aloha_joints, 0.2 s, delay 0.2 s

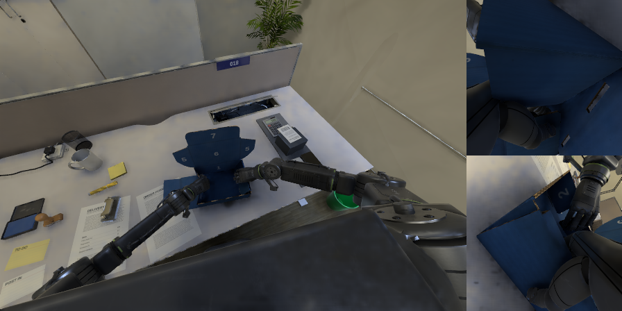R joints 25 48 -66 96 73 -26 -69, 420 -139 769, 38 4 -93, 1 100 5, 32, tips 13 22 104, 18 67 105, 4 66 106, -11 62 102, -23 58 91. L joints 14 32 -59 94 3 -24 -26, 452 59 763, 68 10 -73, -13 99 1, 0, tips 11 -33 103, 18 -43 106, 4 -42 103, -11 -41 102, -23 -42 91. Torso joints 801. Base. Camera 118 -17 1459, 54 -13 -83, -23 -97 0
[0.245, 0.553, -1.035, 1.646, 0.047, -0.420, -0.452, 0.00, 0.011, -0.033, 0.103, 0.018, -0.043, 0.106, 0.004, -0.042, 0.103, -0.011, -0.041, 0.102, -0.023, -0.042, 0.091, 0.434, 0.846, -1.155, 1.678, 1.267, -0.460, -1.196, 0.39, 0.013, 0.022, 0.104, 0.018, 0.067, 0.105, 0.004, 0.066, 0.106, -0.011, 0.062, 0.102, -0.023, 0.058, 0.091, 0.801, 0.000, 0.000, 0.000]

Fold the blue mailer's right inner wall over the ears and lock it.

[0.217, 0.540, -1.009, 1.607, -0.008, -0.360, -0.455, 0.00, 0.017, -0.063, 0.087, 0.015, -0.023, 0.096, 0.004, -0.037, 0.101, -0.010, -0.036, 0.100, -0.023, -0.041, 0.091, 0.394, 0.823, -1.145, 1.663, 1.064, -0.407, -1.106, 0.22, 0.013, 0.033, 0.101, 0.018, 0.055, 0.104, 0.003, 0.059, 0.104, -0.010, 0.060, 0.102, -0.023, 0.059, 0.091, 0.800, 0.000, 0.000, 0.000]
